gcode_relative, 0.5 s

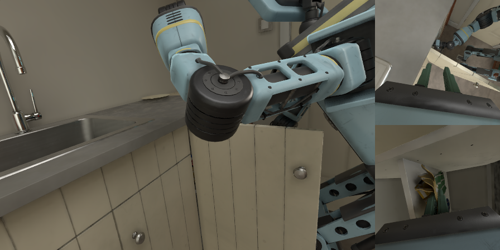R 592 74 584, 94 22 -26, 26 6 96, 5. L 461 257 1012, 9 -46 -88, -98 -18 -1, 31. Base. Camera 140 817 1064, 53 -81 -26, -85 -52 -12

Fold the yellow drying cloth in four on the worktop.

T1 G91 G1 X-18.8 Y2.1 Z-26.2 A0.0 B0.0 C0.0 S4.1
